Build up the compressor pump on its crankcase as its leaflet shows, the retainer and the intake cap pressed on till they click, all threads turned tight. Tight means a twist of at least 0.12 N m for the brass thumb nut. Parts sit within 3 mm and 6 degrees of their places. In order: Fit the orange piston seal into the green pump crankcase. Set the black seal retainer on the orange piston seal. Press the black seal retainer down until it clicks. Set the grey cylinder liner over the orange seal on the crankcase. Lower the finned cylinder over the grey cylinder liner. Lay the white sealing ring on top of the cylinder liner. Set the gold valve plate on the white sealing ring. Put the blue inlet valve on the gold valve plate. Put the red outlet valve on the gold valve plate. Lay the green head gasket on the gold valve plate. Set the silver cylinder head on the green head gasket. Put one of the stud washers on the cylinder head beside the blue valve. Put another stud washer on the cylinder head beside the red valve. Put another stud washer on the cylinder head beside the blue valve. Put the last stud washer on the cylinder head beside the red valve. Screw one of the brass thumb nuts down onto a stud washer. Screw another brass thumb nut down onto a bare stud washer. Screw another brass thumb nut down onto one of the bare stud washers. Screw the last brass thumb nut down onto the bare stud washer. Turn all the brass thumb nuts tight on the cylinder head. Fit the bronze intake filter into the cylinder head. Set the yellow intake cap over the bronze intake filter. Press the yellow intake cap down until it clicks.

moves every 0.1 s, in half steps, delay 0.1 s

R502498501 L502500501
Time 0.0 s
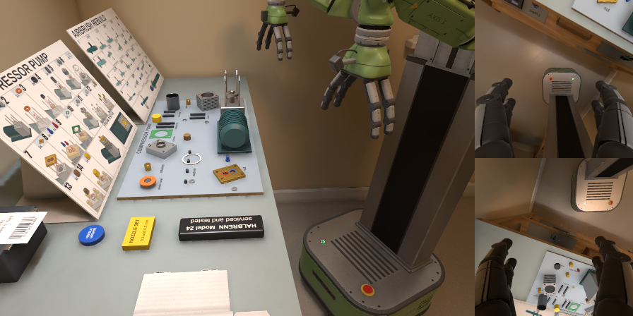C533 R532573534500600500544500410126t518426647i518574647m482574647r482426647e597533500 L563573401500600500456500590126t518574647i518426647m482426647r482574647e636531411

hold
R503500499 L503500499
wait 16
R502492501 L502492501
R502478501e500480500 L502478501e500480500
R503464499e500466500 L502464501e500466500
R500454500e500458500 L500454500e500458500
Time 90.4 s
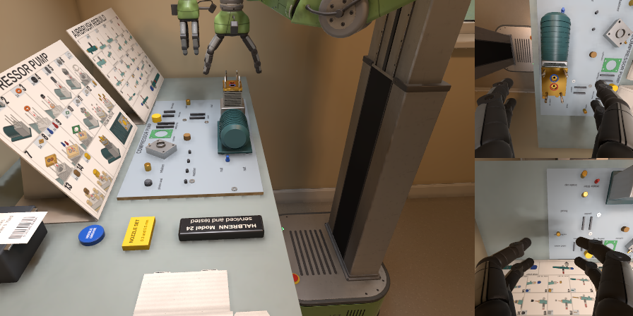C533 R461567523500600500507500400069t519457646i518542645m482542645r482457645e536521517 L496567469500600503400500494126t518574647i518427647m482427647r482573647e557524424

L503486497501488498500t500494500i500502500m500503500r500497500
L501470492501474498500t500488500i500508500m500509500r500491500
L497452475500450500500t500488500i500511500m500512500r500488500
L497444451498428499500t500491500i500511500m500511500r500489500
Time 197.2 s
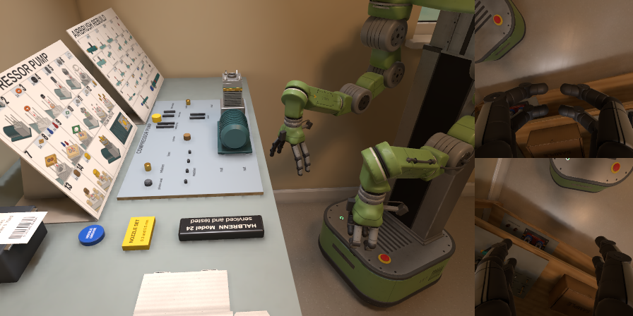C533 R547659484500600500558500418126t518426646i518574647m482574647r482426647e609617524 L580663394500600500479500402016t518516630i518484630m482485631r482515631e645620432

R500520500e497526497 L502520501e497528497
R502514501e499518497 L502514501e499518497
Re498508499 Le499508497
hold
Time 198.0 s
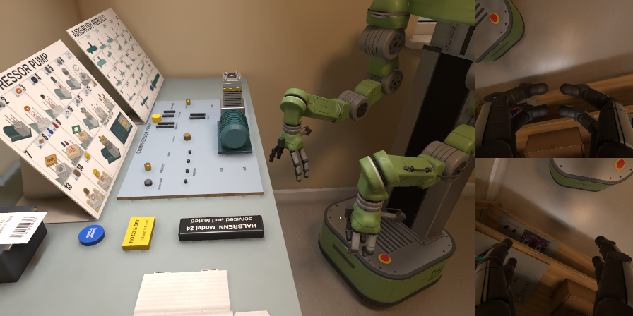C533 R546666486501600500555500417126t518429647i518572647m482572647r482428647e609623525 L580667394500600500480500402016t518516630i518484630m482485631r482515631e645624432

R478578543501528503500t500511500i500489500m500489500r500510500
R475590555501534503500t500508500i500489500m500490499r500510499
R474592563500536504500t500505500i500489500m500490499r500510499
R475588572498538504500t500504500i500489500m500490500r500510500
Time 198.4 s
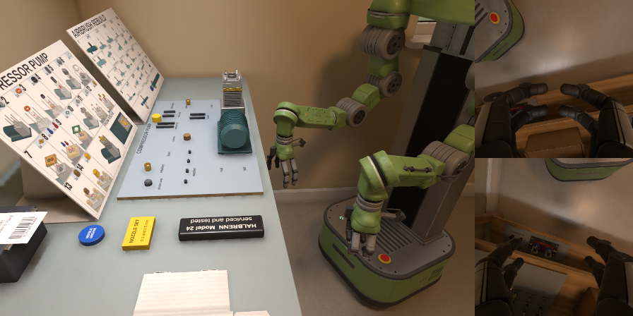C533 R540684496499600500535501406099t518442647i518557647m482557647r482443647e610632528 L580667394500600500480500402016t518516630i518484630m482485631r482515631e645624432

R477582581498540504500t500505500i500489500m500488500r500511500
R480572589500540504500t500506500i500489500m500488500r500512500
R484564597500540504500t500508500i500489500m500488500r500511500
R487552605500540504500t500508500i500488500m500488500r500511500
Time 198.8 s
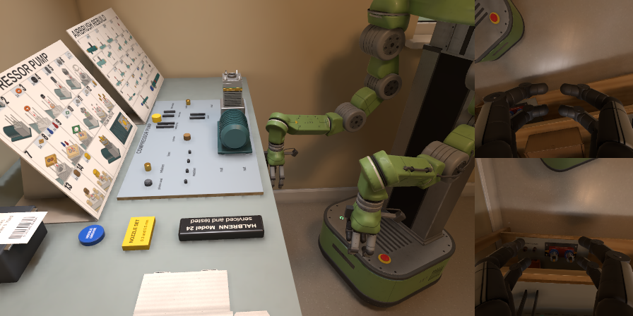C533 R536700514498600500507500400079t518449647i518544647m482544647r482456647e612638532 L580667394500600500480500402016t518516630i518484630m482485631r482515631e645624432

R491540611500540504500t500508500i500488500m500488500r500512500
R494528614500540504500t500508500i500488500m500488500r500512500
R497518616500538504500t500509500i500488500m500488500r500512500
R499510618500536504500t500510500i500488500m500488500r500512500
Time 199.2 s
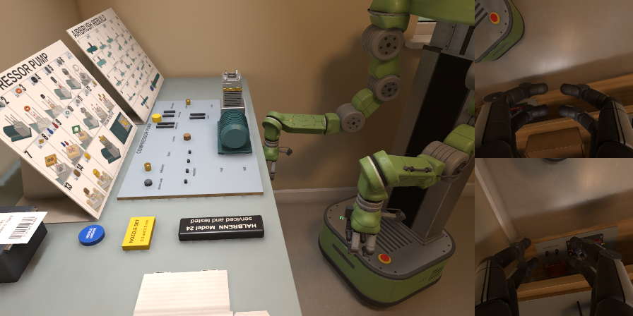C533 R534706538496600500478499402054t518459647i518530647m482530647r482469647e614640536 L580667394500600500480500402016t518516630i518484630m482485631r482515631e645624432

R502504620501536503500t500512500i500494500m500495500r500506500
R503502618501536503500t500512500i500495500m500495500r500506500
R503500618501534503500t500513500r500504500
R503500614501532503500t500502499i500493499m500494499r500506499
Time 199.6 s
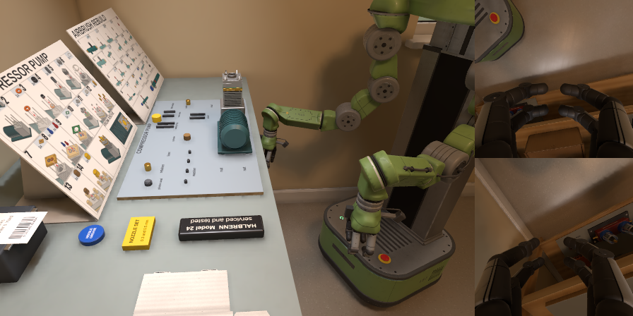C533 R534708562494600500454497411032t518474647i518522647m482522647r482477647e612640540 L580667394500600500480500402016t518516630i518484630m482485631r482515631e645624432

R502500605501530503500t500505498i500489497m500489497r500511497
R502498579501524503500t500501500i500499500m500499500r500501500
R501498550500516500500t500506499i500497499m500497499r500504499
R501498524t500500501i500506501m500505501r500495501
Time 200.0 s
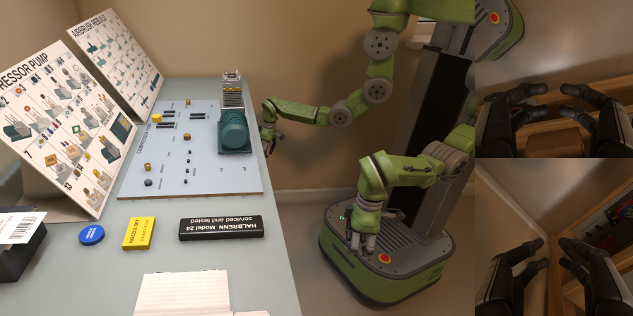C533 R534708579493600501439496421023t518478646i518517646m482517646r482483646e608639545 L580667394500600500480500402016t518516630i518484630m482485631r482515631e645624432

R501498507502502501500t500501501m500504501
Rt500500501r500496501
hold
hold
